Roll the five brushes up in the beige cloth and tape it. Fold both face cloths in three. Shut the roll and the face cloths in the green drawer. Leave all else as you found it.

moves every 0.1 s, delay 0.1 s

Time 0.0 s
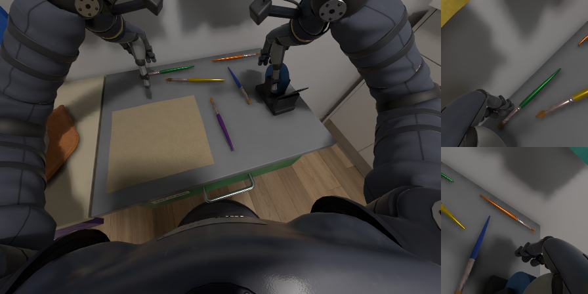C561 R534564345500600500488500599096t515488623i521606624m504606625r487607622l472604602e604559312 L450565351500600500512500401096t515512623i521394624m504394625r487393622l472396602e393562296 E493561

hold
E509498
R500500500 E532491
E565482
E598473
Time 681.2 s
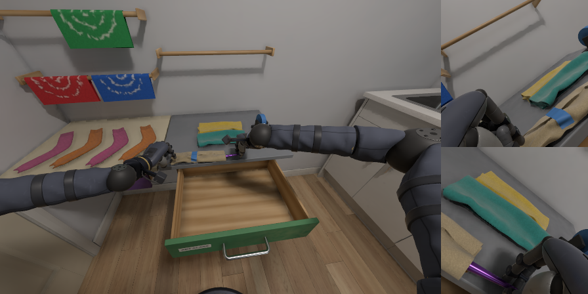C539 R522607373495599512488488599000t515539624i525554626m505555626r490543556l478542551e599547305 L453601361523581554482559421000t521456580i517454624m507457575r490460566l478461560e371555274 E500539

R500500499500500502500
R500500500500501502500
R500500500500502502500
R500500500500503501500t503521492m500491496
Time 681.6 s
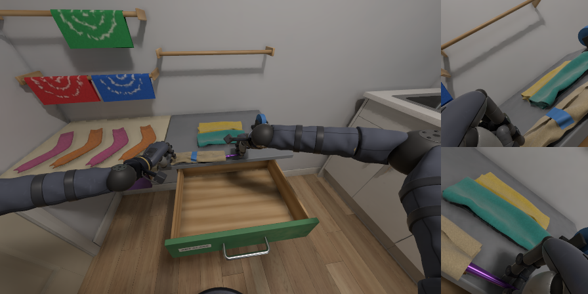C539 R522607373492599511489488599000t515539624i525553626m506554625r490543556l478542551e599548304 L453601361523581554482559421000t521456580i517454624m507457575r490460566l478461560e371555274 E500539

R500500501500504500500
R500499501500504500500
R500499501500504500500
R500500500500504500500
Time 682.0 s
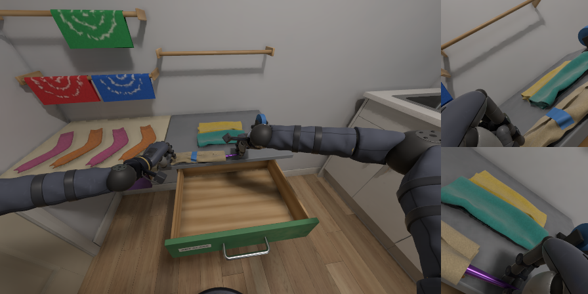C539 R522607373492599512495488599000t515539624i525553626m508554625r490543556l478542551e598548305 L453601361523581554482559421000t521456580i517454624m507457575r490460566l478461560e371555274 E500539

hold
R500500500500501500500i497493497
hold
hold
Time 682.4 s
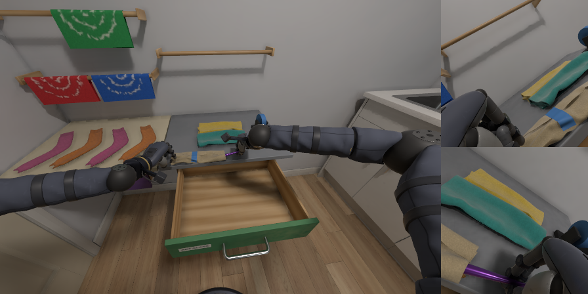C539 R522607373492599512498488599000t515544623i524549624m507552624r490543556l478542551e598548305 L453601361523581554482559421000t521456580i517454624m507457575r490460566l478461560e371555274 E500539

hold
Lt500499503i499495502
Lt499502519i498479505
Lt497520539i497460504
Lt495544539i498452499l501500500
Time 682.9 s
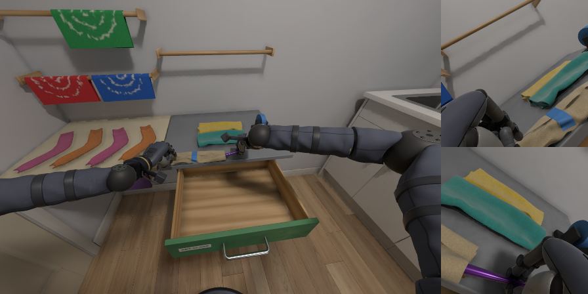C539 R522607373492599512498488599000t515544623i523550625m507552624r490543556l478542551e598548305 L453601361523581554482559421000t520459602i515433629m507457575r490460566l478461560e371555274 E500539

Lt496552521i500465496
Lt498534505i501478495
Rt502515493i498493497m498493497 Lt499516498
Rm498494497 Lt499506499
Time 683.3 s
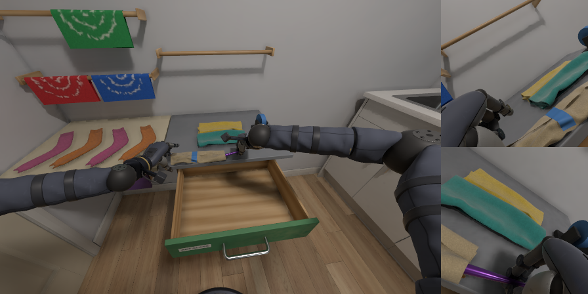C539 R522607373492599512498488599000t514545623i523550625m507552624r490543556l478542551e598548305 L453601361523581554482559421066t516509624i515399625m507457575r490460566l479461560e371555274 E500539

hold
Lt500490501i500506500
L501500500500499500500i499511500
R500500499500500499500m500493497 L502501499501499500500t500486500i500511500
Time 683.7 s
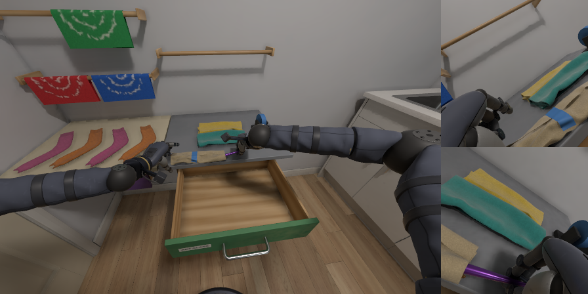C539 R522607373492599512498488599000t514545622i523550625m505552624r490543556l478542551e598548305 L453601361523581555482559421057t515503625i515405626m507457575r490460566l479461560e372555275 E500539

R500500499500499499500i498492497 L504502499501499500500t500489500i500511500
Rm500493496 L504502499t500488500i500512500
R500500499500499499500t503515494 L505502499501499500500t500487500i500512500
R500500499500499499500 L506503499501498500500t500489500i500512500
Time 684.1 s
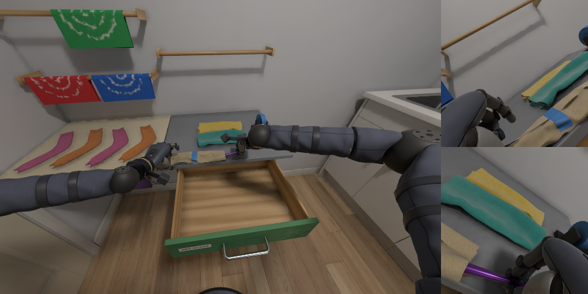C539 R522607373494599512496488599000t514545623i524549625m506551624r490543556l478542551e598548305 L455602361522580556484560421035t515488625i515420625m507457575r490460566l479461560e372556276 E500539

R500500499500498499500 L506503499501498500500t500490500i500505500
R500501499 L505503499501499501500t500492500i500505500
R500501499500499499500 L505503499501499501500t500501500i500504500
R500501499500499499500 L505503499501498500500t500501500i500502500
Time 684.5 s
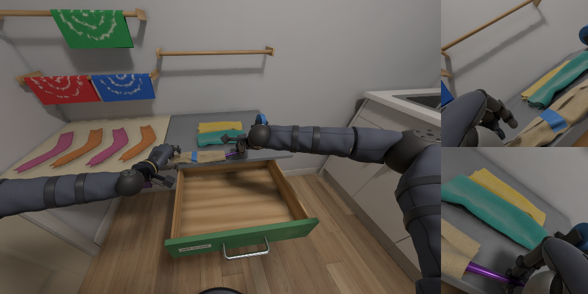C539 R522608372495599512494488599000t514545623i524549625m506551624r490543556l478542551e598548305 L457603360520579558485561422021t515479625i515428626m507457574r490460566l479461560e374557279 E500539

R500500499500498499500 L506503499501498500500t500498500i500502500
L505503499501499500500t500492499i500506499m500500498r500500499l500500499
R500500499500499499500 L505503499501499500500t500499500i500501500m499500500r500500501l501500500
R500500499500499499500 L505503499501498500500t500499500r500500501
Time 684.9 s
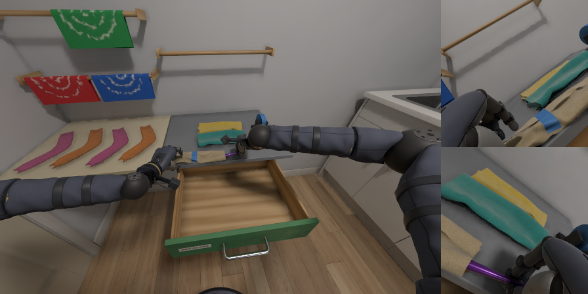C539 R522608372496599512492488599000t514545623i524549625m506551624r490543556l478542551e598548305 L459605360519578559487562423016t515475624i515432625m506457573r490460565l479461559e376559281 E500539

R500500499500498499500 L505503499501498501500t500501500m500500501
R500501499500498499500 L506503499501498501500
R500501499500499499500 L506503499502499500500
R500500499501499499500 L505503499502499500500
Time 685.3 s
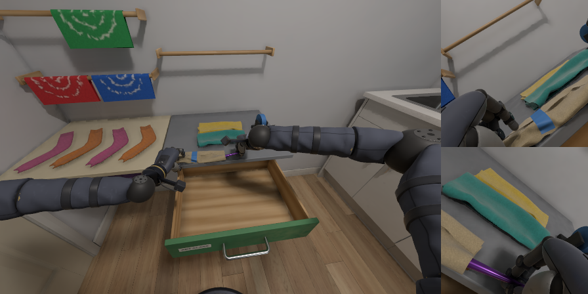C539 R522608372497599511490488599000t514545623i524549625m506551624r490543556l478542551e598547305 L462606360517577561488563424018t515476624i515430626m506457574r490460566l479461560e378561284 E500539

R500500499501499499500 L504503499501498500500e505500507
R500500499500499499500 L504502499
L503502499
R500500499 L502502499
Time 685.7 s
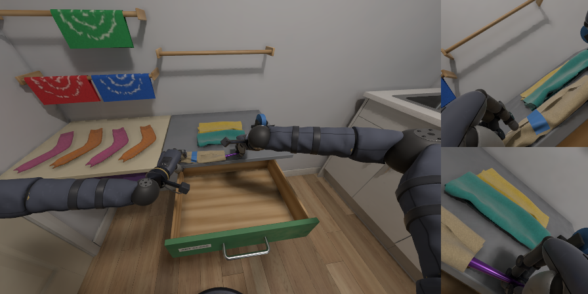C539 R522608371498599512488488599000t514545623i524550625m506551624r490543556l478542551e598547305 L463607359516577562490564424018t515476624i515430626m506457574r490460566l479461560e380561286 E500539

hold
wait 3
R500500500
L500500500
L500502501
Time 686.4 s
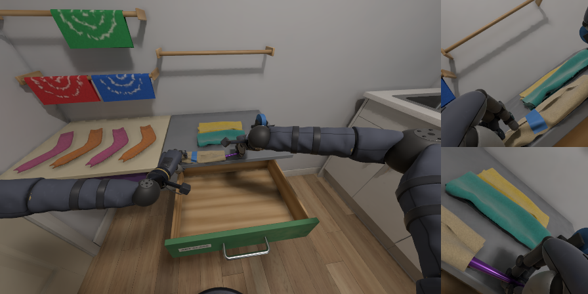C539 R522608371498599512488488599000t514545623i524550625m506551624r490543556l478542551e598547305 L463607359516577562490564424018t515476624i515430626m506457574r490460566l479461560e380561287 E500539

L501504501501500500500
L501505501
L500506501501500500500
L500506500501500500500
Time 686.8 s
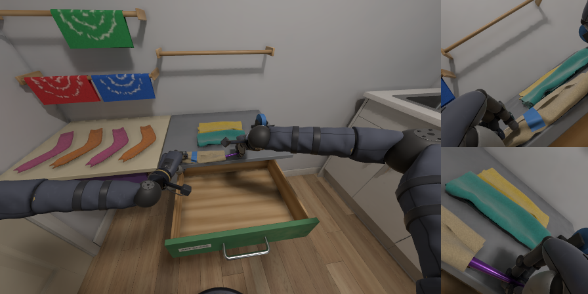C539 R522608371498599512488488599000t514545623i524550625m506551624r490543556l478542551e598547305 L464609360516576563490565425018t515476624i515430626m506457574r490460566l479461560e380563287 E500539

L500507500501500500500
L500507501501500500500
L500506501501500500500
L500505501501500500500
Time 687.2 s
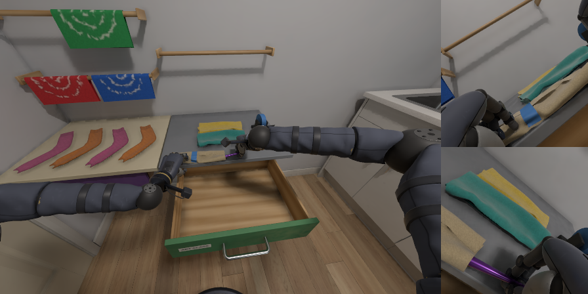C539 R522608371498599512488488599000t514545623i524549625m506551624r490543556l478542551e598547305 L464612360516575564490566426018t515476624i515429626m506457574r490460566l479461560e381565287 E500539

L500504501
L500504501
L500504500500500500500
L500503500i500504499
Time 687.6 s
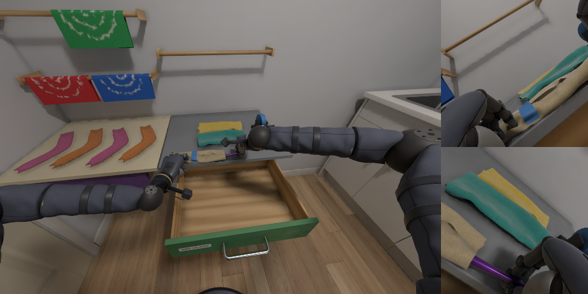C539 R522608371498599512488488599000t514545623i524549625m506551624r490543556l478542551e598547305 L464613361516574565490567427020t515476624i515426626m506457574r490460566l479461560e381566288 E500539

Li500505499
Li500506499
Li500502500
L500503500t500496500i501500500
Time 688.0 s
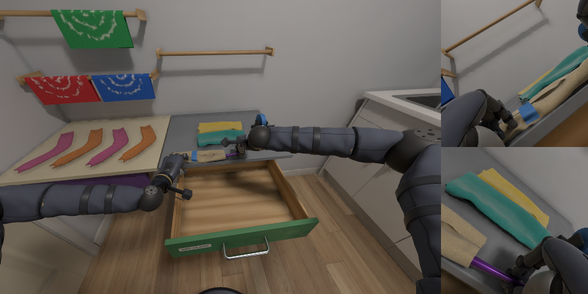C539 R522608371498599512488488599000t514545623i524549625m506551624r490543556l478542551e598547305 L464613361516574565490567427020t515476624i515427625m506457574r490460566l479461560e381566288 E500539

hold
L500501499t500496500i500501500
Lt500497500i499500500
L500500499t500497500i499500500
